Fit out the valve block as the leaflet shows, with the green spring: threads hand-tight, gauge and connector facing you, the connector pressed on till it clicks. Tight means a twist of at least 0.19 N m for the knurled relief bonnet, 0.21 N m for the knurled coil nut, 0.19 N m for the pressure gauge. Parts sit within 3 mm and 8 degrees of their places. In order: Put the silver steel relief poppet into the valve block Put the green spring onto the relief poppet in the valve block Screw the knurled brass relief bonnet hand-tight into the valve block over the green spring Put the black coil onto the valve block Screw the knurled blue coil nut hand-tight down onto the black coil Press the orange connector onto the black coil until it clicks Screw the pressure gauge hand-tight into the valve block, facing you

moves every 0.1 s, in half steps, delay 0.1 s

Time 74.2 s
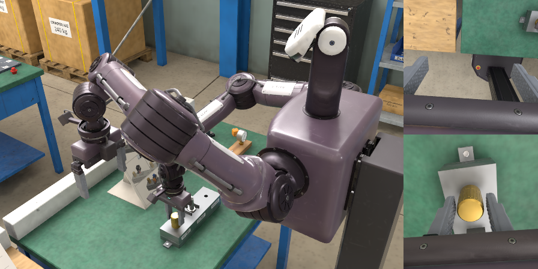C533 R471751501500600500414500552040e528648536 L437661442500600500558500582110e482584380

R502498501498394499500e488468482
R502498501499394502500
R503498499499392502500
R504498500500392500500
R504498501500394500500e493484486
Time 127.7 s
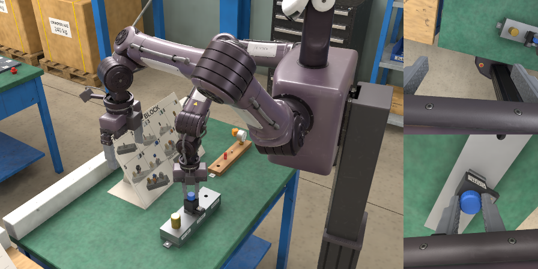C533 R484741520500600500600500491027e515631573 L447655462500600500542500591110e507578414

R502498501499606502500
R502498501499606502500
R502498501500608500500
R502498501500608500500
R502498501500606500500
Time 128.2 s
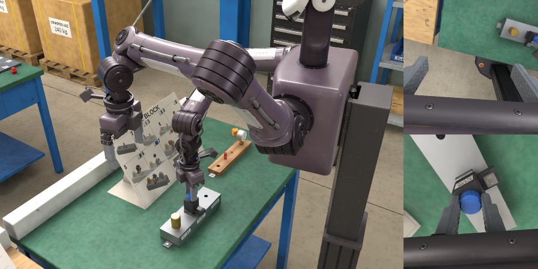C533 R484741520500600500533500406027e517643579 L448655462500600500542500591110e507578414

R504498501500608500500e502514501
R504498501502608501500
R504498501502606501500e501506498
R502498501500608500500e499498497
R502498501500608500500e498498495
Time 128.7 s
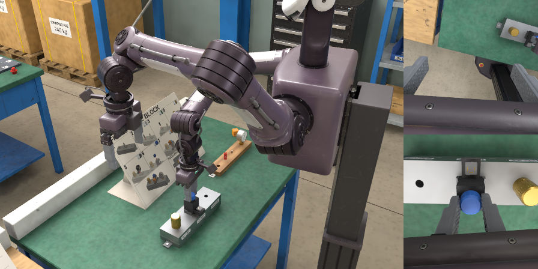C533 R484741520500600500436500423027e518646579 L447655462500600500542500591110e507578414

R502498501502606501500e498496495
R502498501502606501500e498498495
R502498501500608500500e499498497
R502498501500608500500e501504498
R502498501500608500500e499500497
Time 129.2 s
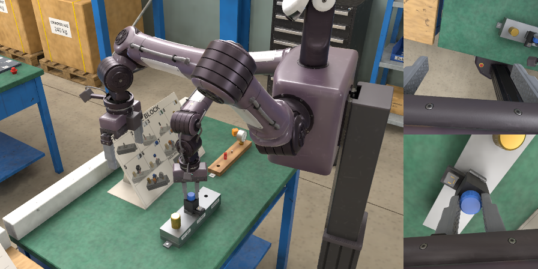C533 R484741520500600500400500506027e518645579 L447655462500600500542500591110e507578414

R502498501500608500500e499502497
R502498501500608500500e499500497
R502498501500608500500e499498497
R502498501500606500500e499500497
R502498501500608500500
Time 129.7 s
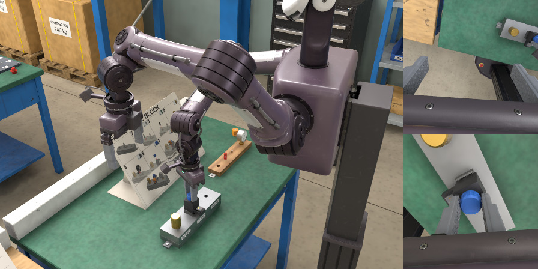C533 R484742520500600500464500593027e518646579 L448655462500600500542500591110e507578414

R502498501500584500500
R502498501500538500500
hold
hold
R502498501499500502514
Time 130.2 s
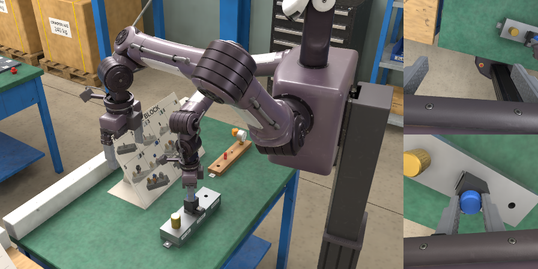C533 R484742520501600500501500600027e519649580 L448655462500600500542500591110e507578415

R502498501499500502508
hold
hold
R504498500500492500500
R504498500500454500500e493482491
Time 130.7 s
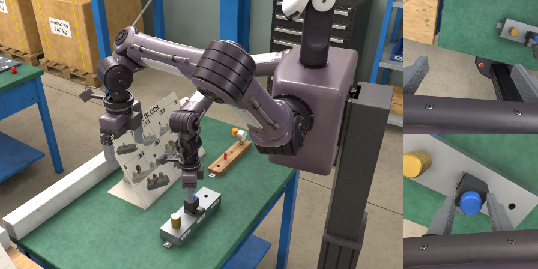C533 R484741520500600500499500600035e519649580 L447655462500600500542500591110e507578414

R504500501500412500500
R504498501500396500500
R504498501500394500500e492468488
R504498501500392500500
R502498501500392500500
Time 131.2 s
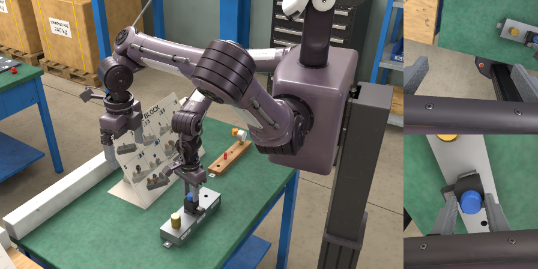C533 R484741520500600500418500557035e517640577 L447655462500600500542500591110e507578414

R502500501500394500500e491464479
R504498501499394502500
R504498501499392502500
R504498501500392500500e495466479
R502498501500394500500
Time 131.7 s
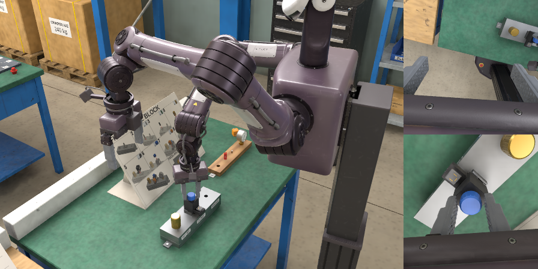C533 R484742520500600500409500458035e515630573 L448655462500600500542500591110e507578415

R502498501500394500500
R504498501500392500500e498482484
R503498503500392500500e499498497
R502500501498394499500e499504497
R502500501498394499500e500502500
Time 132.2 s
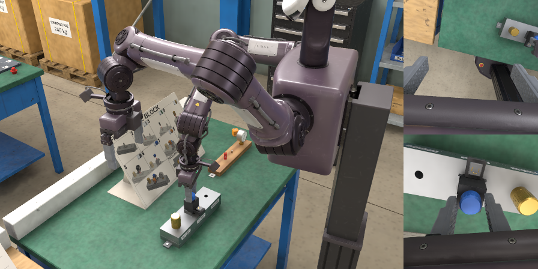C533 R484742520500600500490500401035e515626570 L448655462500600500542500591110e507578414

R502498501500392500500e500500500
R504498501499392502500e500502500
R504498501499394502500e500500500
R504498501500394500500e499502497
R502498501500392500500e499502497
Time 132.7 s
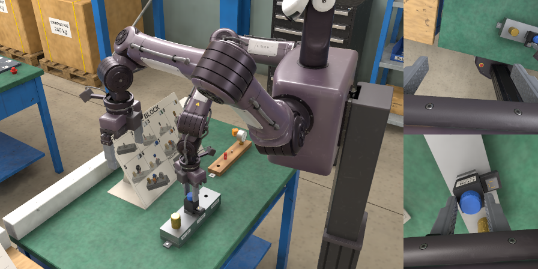C533 R484741520500600500580500440035e515625570 L448655462500600500542500591110e507578414

R502500501500392500500e499504497
R502500501500392500500e499504497
R503498499500394500500e499502497
R504498501500394500500e498500493
R504498501500400500500
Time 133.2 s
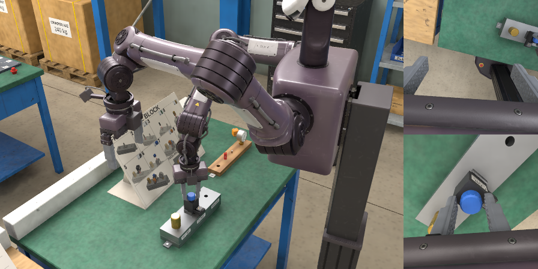C533 R484741520500600500596500529035e515625570 L447655462500600500542500591110e507578414

R504498501500438500500
R502498501500480500500
hold
R504498501500500500486
hold
hold
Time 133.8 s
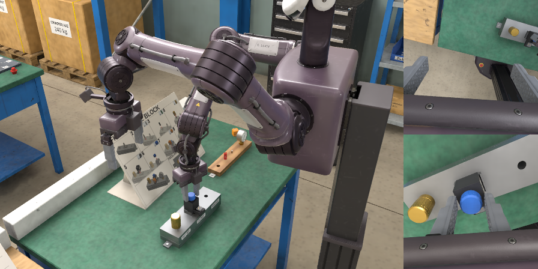C533 R484741520500600500578500563035e515623568 L447655462500600500542500591110e507578414

hold
R502500501500508500500
R502500501500546500500
R502500501500588500500
R502500501500606500500
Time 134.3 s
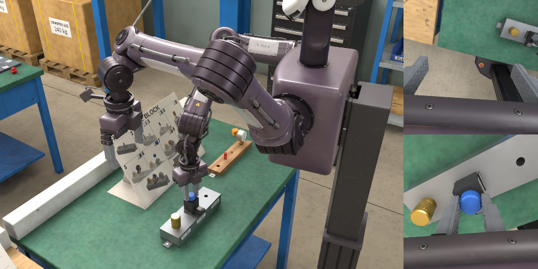C533 R484741520500600500591500542027e515626570 L448655462500600500542500591110e507578414

R502500501499608502500
R502500501499606502500
R502500501500606500500
R502500501500608500500
R502500501499608502500
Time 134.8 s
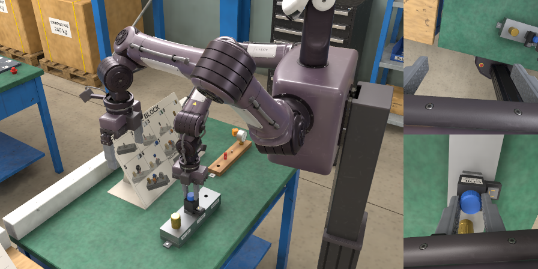C533 R484741520500600500582500443027e516637576 L448655462500600500542500591110e507578414

R502500501499608502500
R502500501500608500500
R502500501500606500500
R502500501500606500500e505524504
R502500501500608500500e501510498
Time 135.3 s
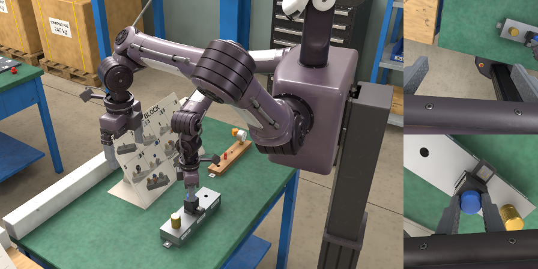C533 R484742520500600500493500400027e518646579 L448655462500600500542500591110e507578414

R502500501500608500500e499498497
R502500501502608501500e498498495
R502500501502606501500e498498495
R502500501500606500500e501506498
R502500501500608500500e501504498
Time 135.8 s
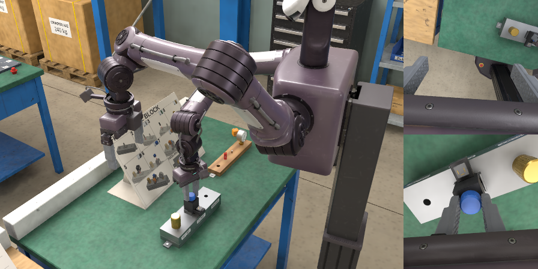C533 R484742520500600500410500456027e518646579 L448655462500600500542500591110e507578414

R502500501500608500500e499500497
R502500501500608500500e499500497
R502500501500608500500e499498497
R502500501500606500500e499500497
R502500501500606500500e498500495
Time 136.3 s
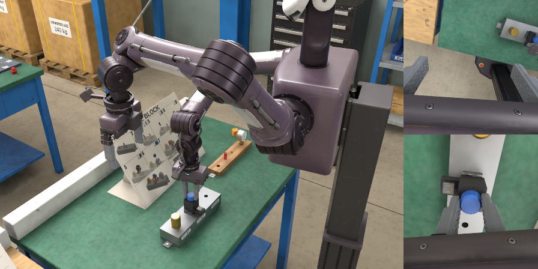C533 R484742520500600500416500555027e518646579 L448655462500600500542500591110e507578414

R502500501500608500500e501508498
R502500501500608500500e499500497
R502500501500600500500
R502500501500562500500
hold
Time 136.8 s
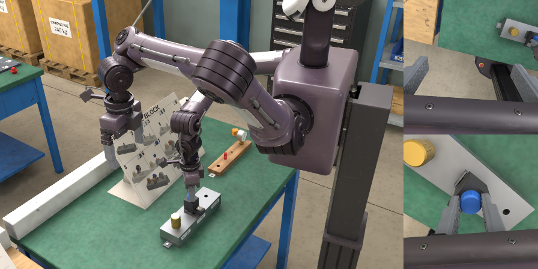C533 R484742520500600500497500600027e519648580 L448655462500600500542500591110e507578414

hold
R502500501500500500500
R502500501500500500515
R502500501500500500508
hold
hold
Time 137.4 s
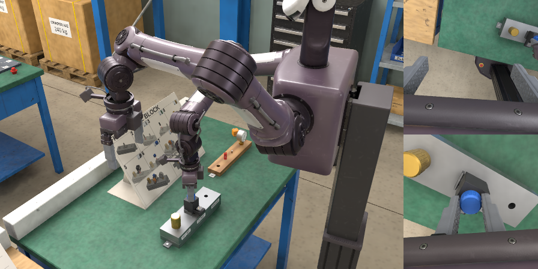C533 R484742520500600500501500600028e519648580 L448655462500600500542500591110e507578414

hold
hold
hold
hold
R504498501
hold
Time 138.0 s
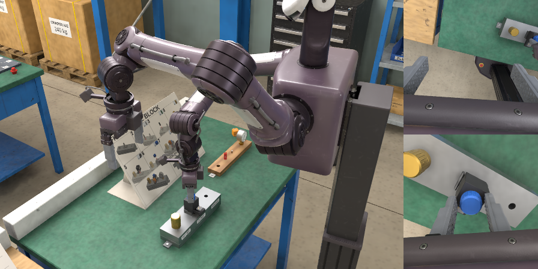C533 R484742520501600500501500600035e519648580 L448655462500600500542500591110e507578414

R502498501500494500500
R502498501500458500500e494480493
R504498501499420502500
R504498501499404502500
R504498500500400500500
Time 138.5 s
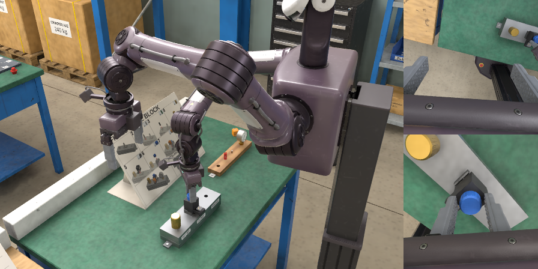C533 R484742520500600500452500588035e517643579 L447655462500600500542500591110e507578414

R503498499500400500500e491466484
R502500501500400500500
R502498501500400500500
R504498501500402500500e494468483
R504498501500402500500
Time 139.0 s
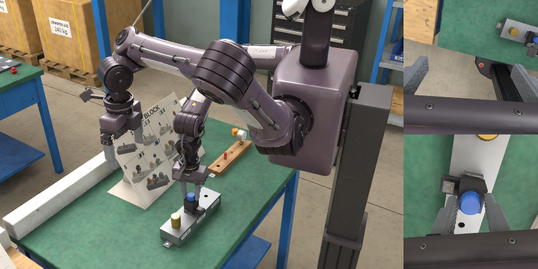C533 R484742520500600500402500520035e516636576 L447655462500600500542500591110e507578415

R504498501500400500500
R504498501500400500500e496464477
R502498501500402500500
R502498501500402500500e498488488
R504498501498402499500e500498500
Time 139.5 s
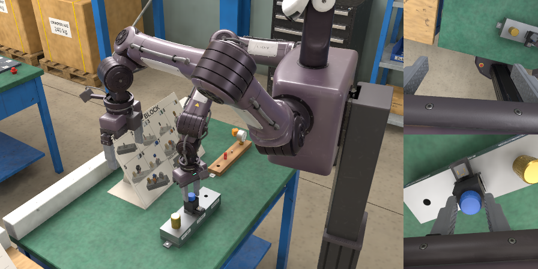C533 R484742520500600501435501424035e515626570 L447655462500600500542500591110e507578414

R503500503498400499500e500500500
R502500501499400502500e500500500
R502498501499402502500e500506504
R504498501500400500500e499510502
R504498501500400500500e498500493
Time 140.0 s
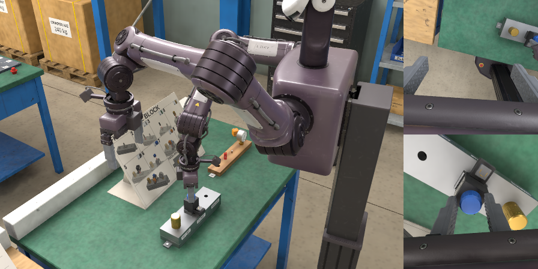C533 R484742520500600500515500401035e515626570 L447655462500600500542500591110e507578415

R502498501500402500500e498498493
R502500501500400500500e499506497
R502500501500400500500e499504497
R504498501500402500500e500502500
R504498501498402499500e500500500
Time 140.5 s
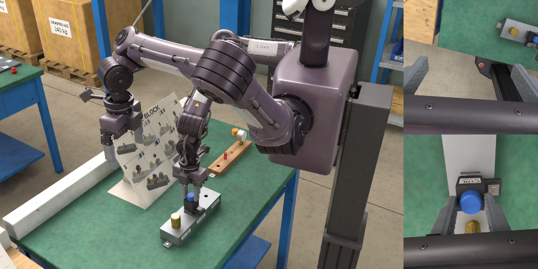C533 R484742520500600500594500465035e515626570 L447655462500600500542500591110e507578414

R502498501498400499500e500500500
R502498501500408500500e499504497
R504498501500444500500
R504500501500480500500
hold
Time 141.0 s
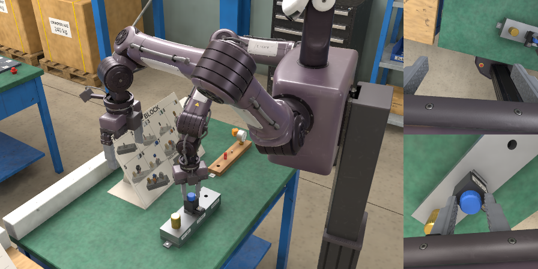C533 R484742520500600500596500528035e515626570 L447655462500600500542500591110e507578414

R503498499500500500480
hold
R502498501
hold
hold
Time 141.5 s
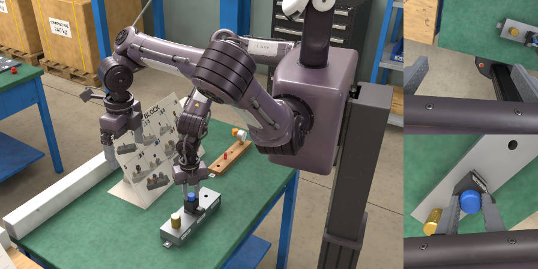C533 R484742520501600500596499528027e515626570 L448655462500600500542500591110e507578414

hold
R502498501499508502500
R502500501499544502500
R502500501499580502500
R504500501499596502500
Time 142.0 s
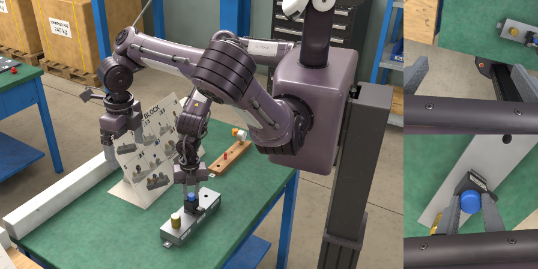C533 R484742520500600500600500505027e515627571 L447655462500600500542500591110e507578414

R504500501500600500500
R504500501500600500500
R504500501500598500500
R504500501500598500500
R504500501500598500500
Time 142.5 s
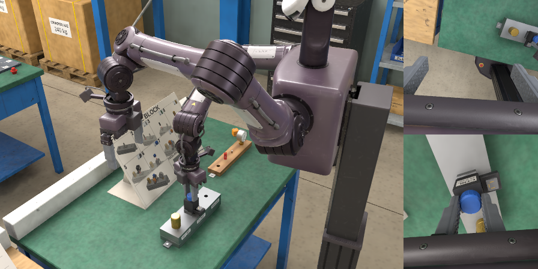C533 R484742520500600500562500421027e516637576 L447655462500600500542500591110e507578414

R504500501500600500500
R504500501502600501500
R504500501502600501500
R504500500500598500500e501510498
R504500500500598500500
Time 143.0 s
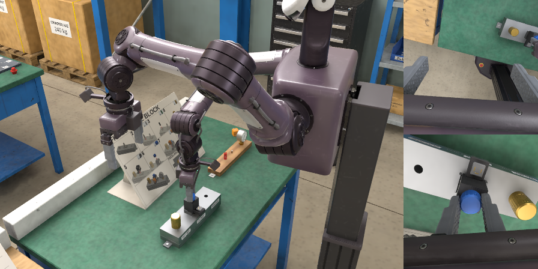C533 R484742520500600500462500408027e518646579 L448655462500600500542500591110e507578414

R504500500500598500500e498500495
R504500500500600500500
R504500500500600500500e498500495
R504500500500598500500e498498495
R504500500500598500500e498496495
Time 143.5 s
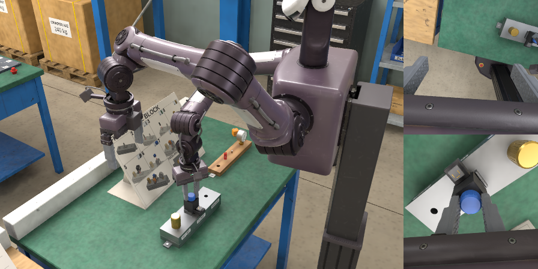C533 R484742520500600500405500469027e518646579 L447655462500600500542500591110e507578414

R503500499500600500500
R503500499500600500500e501504498
R503500499498598499500e499500497
R503500499500596500500e499496497
R503500499500586500500
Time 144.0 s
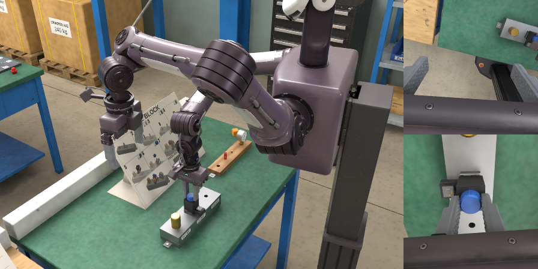C533 R484742520500600501425500566027e518646579 L448655462500600500542500591110e507578414

R503500499500574500500e500498500
R502498501499570502500e498492499
R504498501500570500500
R504498501500570500500
R504498501500564500500
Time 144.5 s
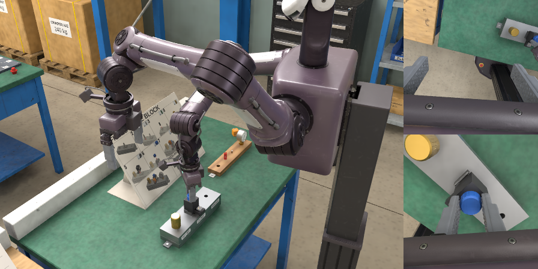C533 R484742520500600500483500599028e518648579 L447655462500600500542500591110e507578414

R504498500500540500500
hold
R502500501499504502500
hold
hold
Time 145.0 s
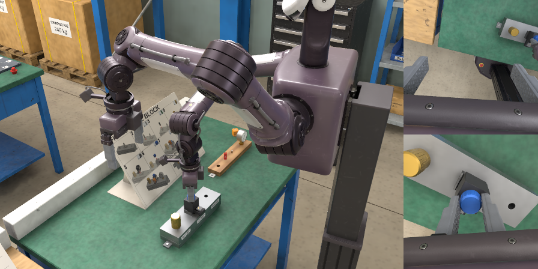C533 R484742520500600500501500600027e519650580 L448655462500600500542500591110e507578414

R502500501500500500515
hold
hold
hold
hold
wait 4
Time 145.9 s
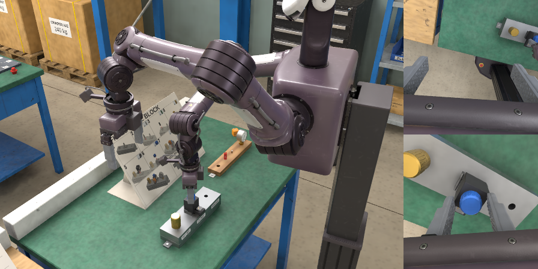C533 R484742520500600500501500600042e519650580 L447655462500600500542500591110e507578414

hold
R504498501500470500493e495486496
R502498501498438499500
R502498501498428499500
R504498501500434500500
R504498501500460500500
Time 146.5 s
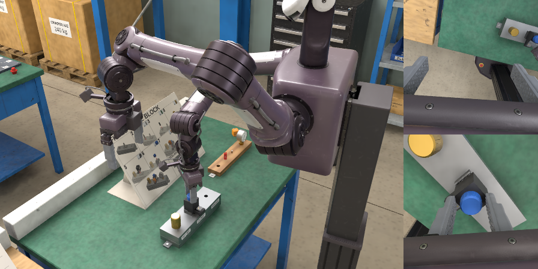C533 R484742520500600500453500588035e518646579 L447655462500600500542500591110e507578414

hold
hold
R504500501500500500480
hold
hold
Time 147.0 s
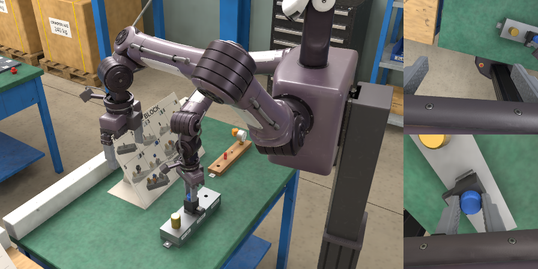C533 R484742520501600500448500585027e518645579 L447655462500600500542500591110e507578414

hold
R504500501500504500500
R504500501500520500500
R504500501500540500500e501506498
R502500501500550500500
R502498501500550500500
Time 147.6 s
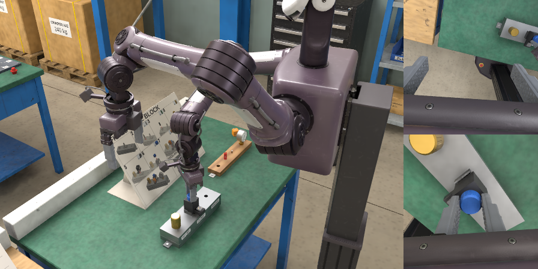C533 R484742520501600500470500595028e518646579 L448655462500600500542500591110e507578414

R504498501500550500500
R502498501499546502500
R502498501499530502500
hold
hold
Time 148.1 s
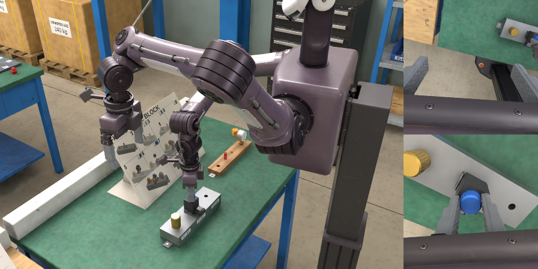C533 R484742520500600500501500600027e519649580 L448655462500600500542500591110e507578414

R502500501500500500515
hold
hold
hold
hold
R504498500
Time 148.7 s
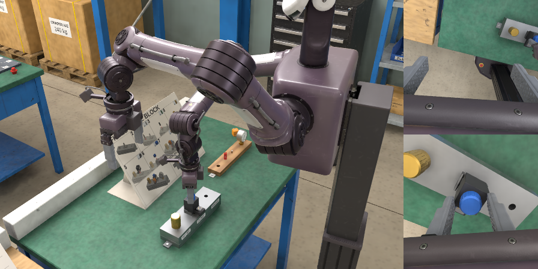C533 R484742520500600500501500600042e519650580 L447655462500600500542500591110e507578414

hold
hold
hold
hold
R503470503500502500500e492464499
R504444510500506500500e494442510
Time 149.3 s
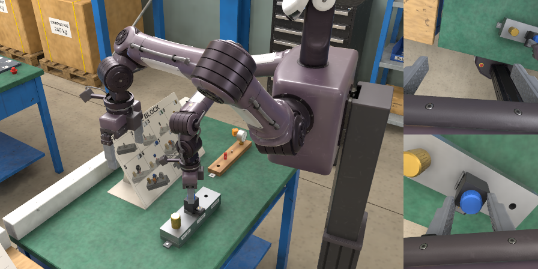C533 R484742520500600500501500600042e518646580 L447655462500600500542500591110e507578414

R517448543500514500500e510442540
R532468582500522500500e530460572
R537486601500524500500e544482584
R538500605500524500500e552498581
R539506604500524500500e558498577
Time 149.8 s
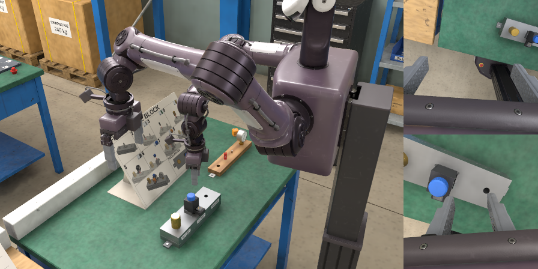C533 R490732538500600500518500598042e528637599 L448655462500600500542500591110e507578414

R539508602501526498500
R538506599501526498500
R537506601500524500500
R539508604500524500500
R539508604500524500500e578490548
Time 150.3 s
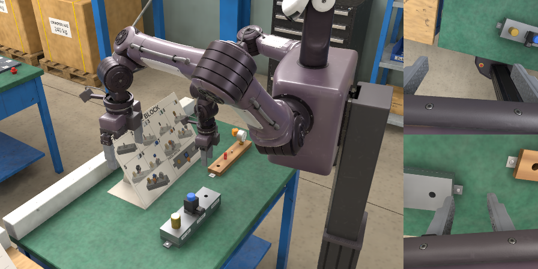C533 R500734566500600500541500591042e549637618 L447655462500600500542500591110e507578414

R537506603500524500500
R536506600500526500500
R537508601501526498500
R537506601503524499500
R537506601502524501500
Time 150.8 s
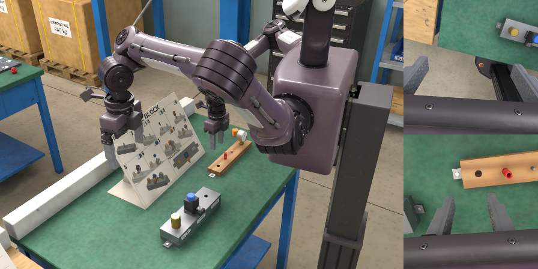C533 R510736595500600500562500578042e571636627 L448655462500600500542500591110e507578414

R537506601500524500500
R537506603500524500500
R535506602500526500500
R536506600500526500500
R536506598502524501500
